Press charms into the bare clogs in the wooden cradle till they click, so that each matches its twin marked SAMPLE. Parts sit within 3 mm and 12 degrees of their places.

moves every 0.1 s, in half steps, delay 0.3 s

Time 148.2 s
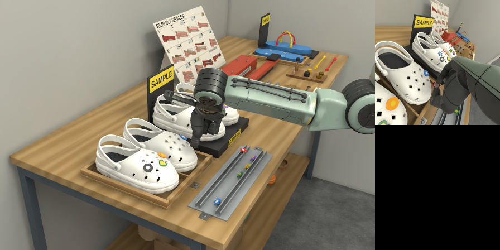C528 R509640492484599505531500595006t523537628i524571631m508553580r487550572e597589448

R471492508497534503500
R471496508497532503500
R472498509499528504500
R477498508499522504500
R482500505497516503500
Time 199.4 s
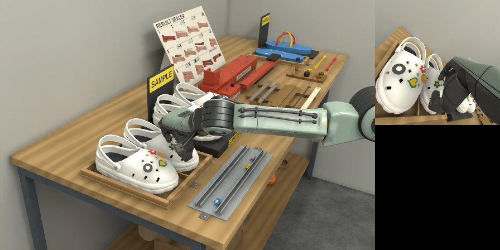C528 R495642486495594532442471576021t522528629i523585630m508552589r486548579e604592443

R499520504496500499500
R505528506495502496500
R508540507494502492500i500501502
R512552508495502490500i499502503
R514562508493502490500
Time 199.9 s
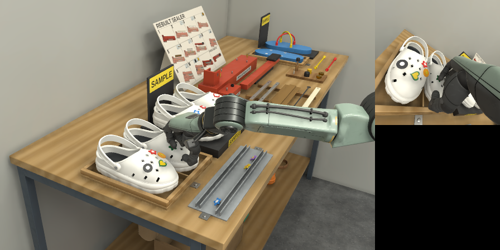C528 R497645484490597523441476577020t522529629i523583629m508552589r486548579e610594444

R516568509491502487500i499502506
R518570509i499502508
Ri498502509
Ri498502510
R516568509490504483500i498502511
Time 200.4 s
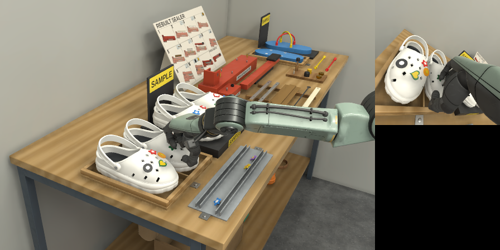C528 R497646485489597522441476577020t522529629i523584625m508552589r486548579e609593445

Ri498503512
Ri498503511
R516566509
R513552504491502487500
R510532501494502492500i498505509
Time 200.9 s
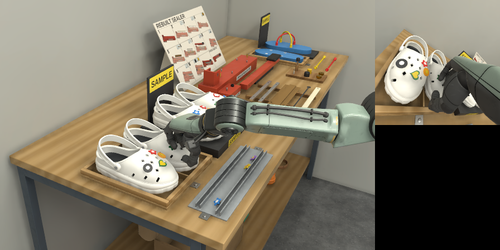C528 R497646485489597523441475577019t522529629i523581627m508552589r486548579e609594444

R504514499497502495500i498505507
R501498496499500498500
R501488496i499505503
R501482496i500503500
R507484498499504496500i501500496
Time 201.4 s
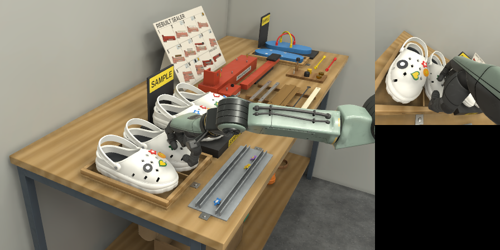C528 R498645484488596523442474577020t522529629i522583634m508552589r486548579e611595444

R515494498499508496500i501497495
R523498500498512493500i501497496
R530500505496518491500
R537500509495524488500i500500499
R543504510494528486500
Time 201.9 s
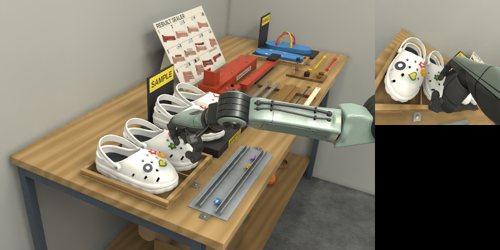C528 R500642483491597523444476579021t522529629i522585632m508552589r486548579e612595444

R543508510494530484500
R542510512493530481500
R540510512493532481500
R542514512495532482500
R542514514495532482500
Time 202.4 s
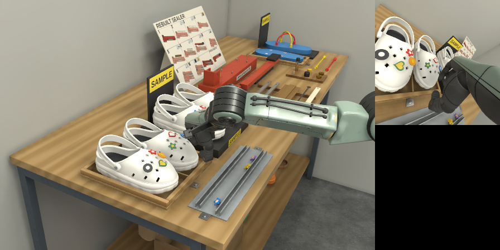C528 R512643485508598518463487592021t522529629i522584631m508552589r486548579e609594443

R544514515493532481500
R542512514493532481500
R542514514495532482500
R542514514494532484500
R542516512492532483500
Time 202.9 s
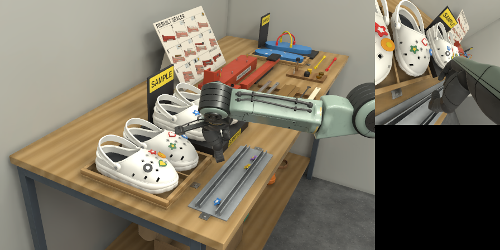C528 R525646488528596506491497600021t522529629i522584631m508552589r486548579e602591446

R544518513494530484500
R544520513494526484500
R540518512496522486500
R535514508496518491500
R527512506498512493500
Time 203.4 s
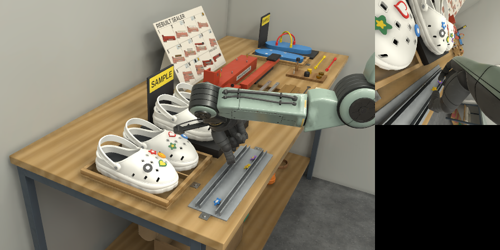C528 R537651491542590490521501598021t522529629i522584631m508552589r486548579e595587450

R520510504499508496500
R510506503
hold
hold
hold
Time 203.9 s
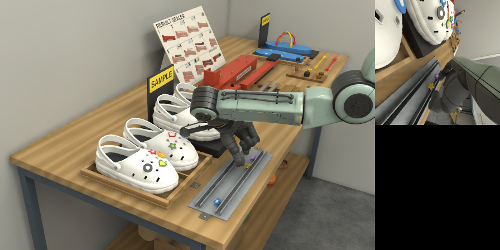C528 R545654492546587482534502594021t522529629i522584631m508552589r486548579e594586453

hold
R501510502505506497500
R503518503510512493500
R501522504512512493500
R501522504510512493500
R506520502507508496500
R511518499
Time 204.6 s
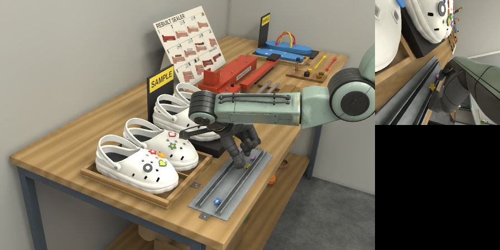C528 R546656493548586483538497592021t522529629i522584631m508552589r486548579e591585454

R511514497
R505508497
R502506499
Rt500499500
hold
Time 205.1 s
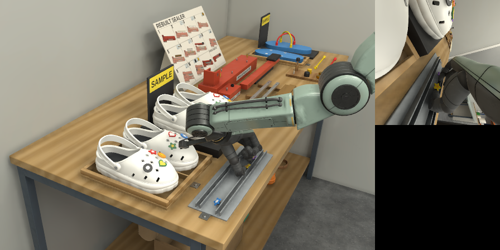C528 R548661493549586485543491590021t522529629i522584631m508552589r486548579e587582454

hold
Rt500503500i500496500
Rt500505500i501495500
Ri501495500
Ri501495500
Ri500495500
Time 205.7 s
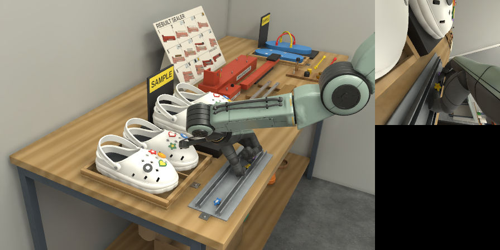C528 R548662493549586484544491589020t522529629i523584631m508552589r486548579e587582455

Rt500503500i500495500
Rt500503500i500495500
Rt500504500i501495500
Rt500504500i501495500
Rt500504500i501495500
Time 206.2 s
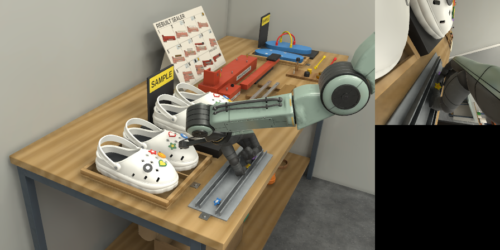C528 R547662493549586485544491589012t522533629i523576631m508552589r486548579e587582455

Rt500504500i501495500
Rt500501499i500498498
Rt500501499i500498498m500500497r500500497
Rm500500496r500500496
Rt500503499i500497499
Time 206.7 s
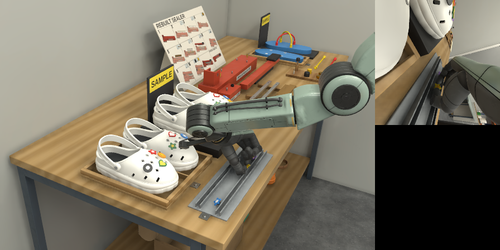C528 R547662493549586485544491590005t522537629i525570632m508552589r486548579e587582454

Rm500500496r500500497
Rm500500496r500500497
hold
Rm500500497r500501498
hold
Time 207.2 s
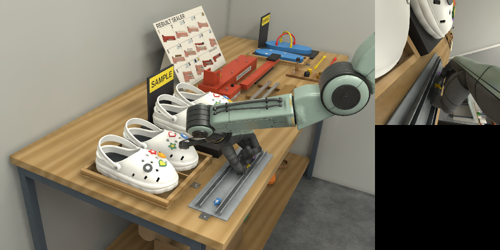C528 R548662493549586485544491590005t522537628i524570631m508552585r486548575e587582454

R504496499
R504492501
R502492501r500501499
R500492500t500501500
Rm500500501
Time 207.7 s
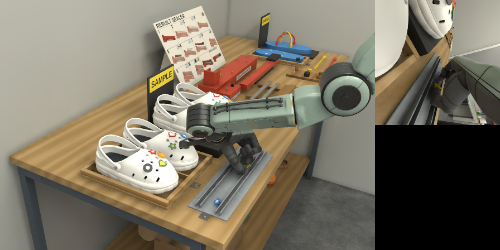C528 R548661493549586485543491590005t523537628i524570631m508552580r486550572e588582454

Rr500499501
Rt499502499
hold
R500496500
R498490499
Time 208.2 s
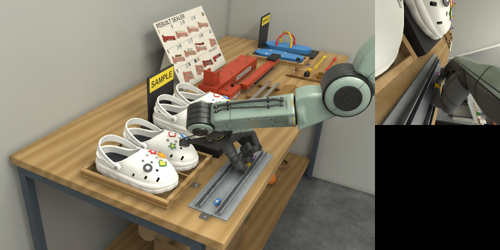C528 R548660493549586485543491590005t523537629i524569631m508552581r486550572e588583454

R496484501500498500500
R491478502499496502500
R487474502499490504500
R485472502501484504500
R483474501503478505500
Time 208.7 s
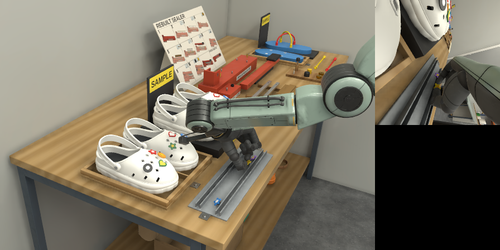C528 R547657493549586485543491590005t522537629i524569631m508552581r486549572e589583454

R481478501502472507500
R483482501502470509500
R485484502501468511500
R485488502501464511500
R485490502502464509500
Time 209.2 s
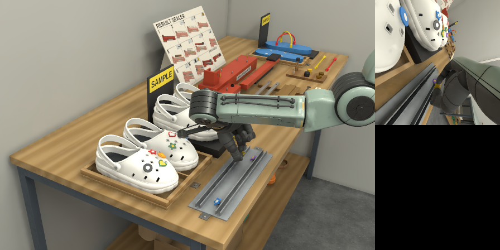C528 R542651494546589496524492597005t522537629i524569631m508552581r486549572e594587451

R483490501502466509500t501503499i501496499
R483490501501466511500
R485490502501466511500m500501499r500501499
R485490502501466511500
R485492502503466511500
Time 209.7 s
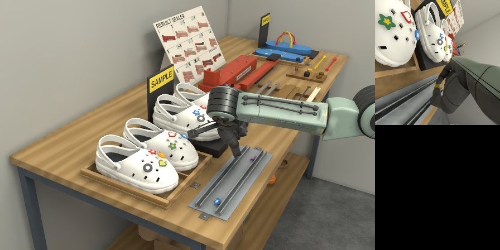C528 R537647496537592510492492599005t522537629i524569631m508552581r486549572e606592447

R484492504503466511500
R482492503501466511500
R482494503501466511500
R484494504501464511500
R486492504501464511500
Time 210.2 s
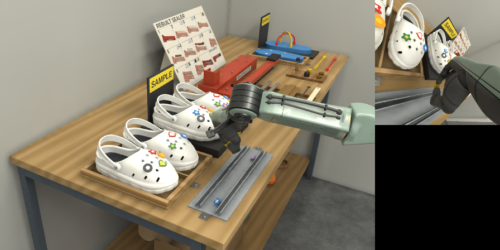C528 R532645497522595522460488591005t523537629i525569631m508553580r486550572e619597445

R486494504501466511500
R484494504500466513500
R482494505500466513500
R484494506501466511500
R484496506501466511500
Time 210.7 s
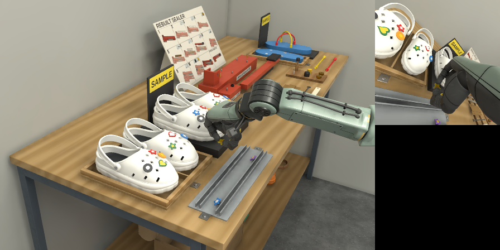C528 R526643498505596527434483573005t523537629i525569631m508553580r486550572e630599444

R484496506501466511500
R484496506501466511500
R484496506501466511500
R484498506501466511500
R484498506499466510500
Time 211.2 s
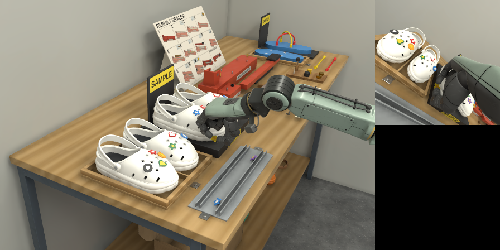C528 R521641499486595527415474547005t523537629i525569631m508553580r486550572e637599444

R483496508499466510500
R483496508501466511500
R484498506501466511500
R481498507501466511500
R479500506501466511500
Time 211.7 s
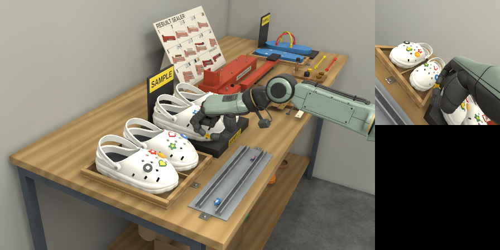C528 R515640501469593520408466517005t523537629i525569631m508553580r486550572e636599445

R477502506499468510500
R477504506500470508500
R480502505500474506500
R484502504500482506500
R487504502501488504500
